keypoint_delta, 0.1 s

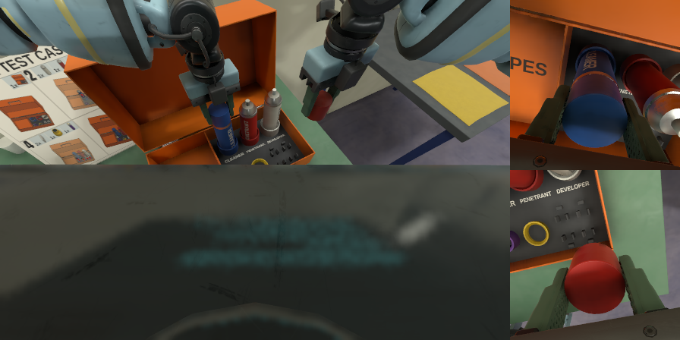R 139 286 284, 0 100 1, 89 -1 46, 49. L -93 351 315, 0 100 0, 88 0 47, 51. Base. Head 0 66. Camera 522, 0 91 41, 100 0 0

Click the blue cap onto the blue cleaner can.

R500500500505500502497501498 L500500500513500507487500493 B500500500 E501499
